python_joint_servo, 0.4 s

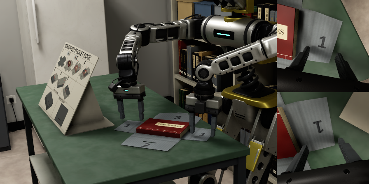R joints 91 11 -102 62 -81 79 -162, 535 -39 26, -3 5 -100, 53 -85 -5, 70. L joints 109 52 -125 107 -84 65 -99, 432 246 24, 3 -5 -100, -53 85 -6, 60. Torso joints 390. Base. Camera 1334 1326 572, -50 -82 -28, -84 53 -5
right.servo_j([1.581, 0.185, -1.780, 1.085, -1.412, 1.372, -2.823])
right.gripper.move(0.070)
left.servo_j([1.902, 0.914, -2.175, 1.866, -1.459, 1.138, -1.720])
left.gripper.move(0.060)
torso.move(0.390)
base.move(0.000, 0.000, 0.000)

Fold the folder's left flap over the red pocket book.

right.servo_j([1.559, 0.174, -1.796, 1.073, -1.432, 1.347, -2.821])
left.servo_j([1.865, 0.898, -2.182, 1.829, -1.475, 1.117, -1.734])
